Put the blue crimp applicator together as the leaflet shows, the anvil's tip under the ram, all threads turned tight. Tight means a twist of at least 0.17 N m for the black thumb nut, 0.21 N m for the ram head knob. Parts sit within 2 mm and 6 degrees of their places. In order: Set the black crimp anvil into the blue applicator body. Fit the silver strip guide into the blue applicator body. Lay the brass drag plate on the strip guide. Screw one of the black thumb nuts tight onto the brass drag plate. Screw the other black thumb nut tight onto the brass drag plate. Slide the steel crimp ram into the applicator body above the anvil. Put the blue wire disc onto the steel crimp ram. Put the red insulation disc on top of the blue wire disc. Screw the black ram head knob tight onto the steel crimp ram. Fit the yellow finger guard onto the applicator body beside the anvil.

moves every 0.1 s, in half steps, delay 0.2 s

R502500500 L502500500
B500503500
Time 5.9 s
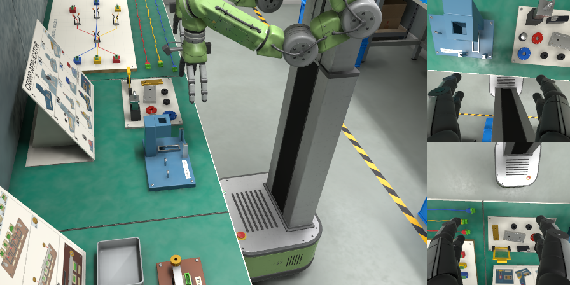C539 R488679607500600500526500403126t518426647i518574647m482574647r482426647e558642626 L498679531500600500474500597126t518574647i518426647m482426647r482574647e571640528

B498512500
B497525500
B495537500
B494546500
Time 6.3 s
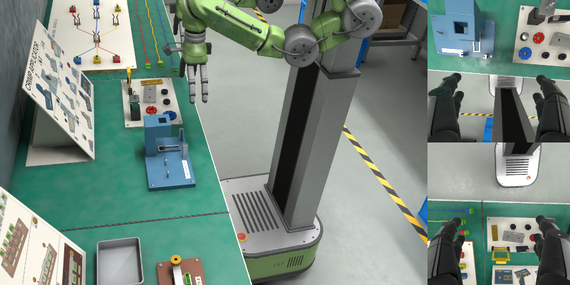C539 R488680606500600500526499403126t518426647i518574647m482574647r482426647e558642624 L498679530500600499474501597126t518574647i518426647m482426647r482574647e572640527

B493554500
B493559499
B492562499
B492561500
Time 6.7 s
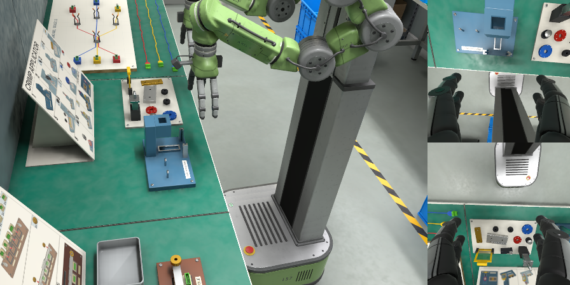C539 R497679585500600500526500403126t518426647i518574647m482574647r482426647e565642607 L507680510500600500474500597126t518574647i518426647m482426647r482574647e579640510

B492557500
B493551500
B495542500
R499500506 L499498506 B496532500
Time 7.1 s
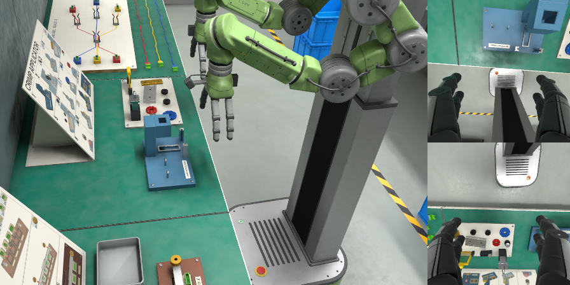C539 R506679562500600500526500403126t518426647i518574647m482574647r482426647e575642584 L516680486500600500474500597126t518574647i518426647m482426647r482574647e588640486

B498520500
hold
hold
hold
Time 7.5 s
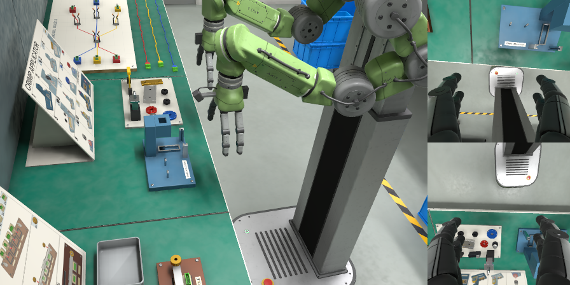C539 R511679551500600501526501403126t518426647i518574647m482574647r482426647e580642570 L521679475500600500474500597126t518574647i518426647m482426647r482574647e593640473

hold
hold
hold
R496502491t500503500i500497500m500497500r500503500 L493498482500498500500
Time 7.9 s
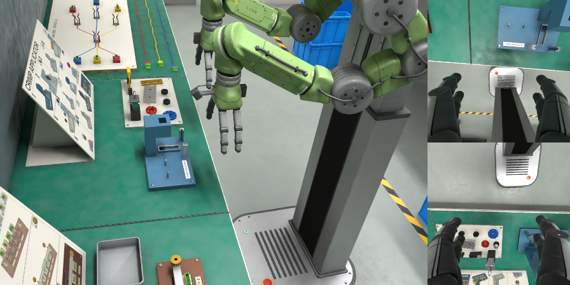C539 R510680552500600500526500403126t518426647i518574647m482574647r482426647e580642570 L520679477500600500474500597126t518574647i518426647m482426647r482574647e593640473

R484508489t500509500i500491500m500491500r500509500 L479496472500494500500
R468514486500496500500t500512500i500488500m500488500r500512500 L464494456500488500500
R456518483500490502500t500510500i500489500m500489500r500511500 L453494440500484500500
R444522483500480502500t500507500i500489500m500489500r500511500e454508487 L449494417500482500500
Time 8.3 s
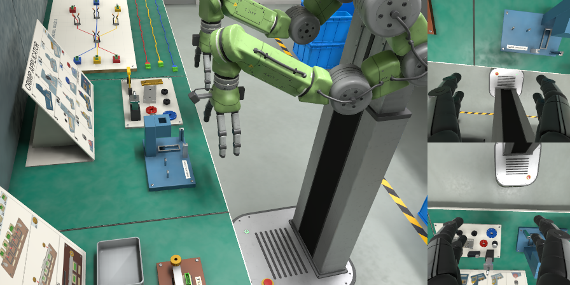C539 R508681550500600500526500403119t518432647i518567647m482567647r482433647e578643570 L517679472500600500471500596126t518574647i518426647m482426647r482574647e591640473

R434524481497468504500t500506500i500489500m500489500r500511500e448504484 L455492398500478502500
R421524485497456506500t500505500i500489500m500489500r500511500 L466490381498476502500
R416526492497448507500t500506500i500489500m500489500r500511500 L479494376498476502500
R412522503497440507500t500507500i500489500m500489500r500511500 L500494376498476502500
